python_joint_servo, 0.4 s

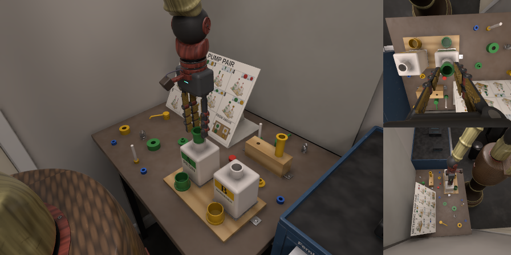R joints -31 17 39 97 0 26 22, 457 263 197, 0 0 -100, -16 99 0, 39. Torso joints 417. Base. Camera 193 -232 610, 36 72 -59, 87 -49 -8
arm.servo_j([-0.550, 0.304, 0.683, 1.699, 0.005, 0.454, 0.382])
arm.gripper.move(0.039)
torso.move(0.417)
base.move(0.000, 0.000, 0.000)

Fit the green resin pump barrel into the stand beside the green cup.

arm.servo_j([-0.549, 0.349, 0.704, 1.676, 0.005, 0.409, 0.382])
arm.gripper.move(0.036)
